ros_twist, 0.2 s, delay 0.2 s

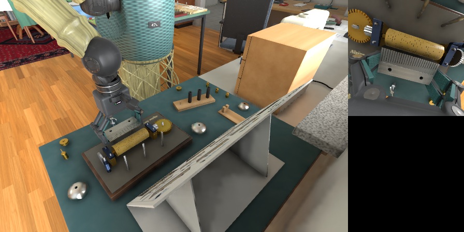R 631 -312 63, 1 0 -100, 25 -97 0, 108. Base. Camera 1069 -358 470, -67 35 -65, 47 88 -1

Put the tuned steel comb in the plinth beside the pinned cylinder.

twist: {linear: {x: 0.002, y: 0.004, z: -0.025}, angular: {x: 0.00, y: 0.00, z: 0.00}}
gripper: {position: 0.098}
cmd_vel: {linear: {x: 0.000, y: 0.000}, angular: {z: 0.00}}
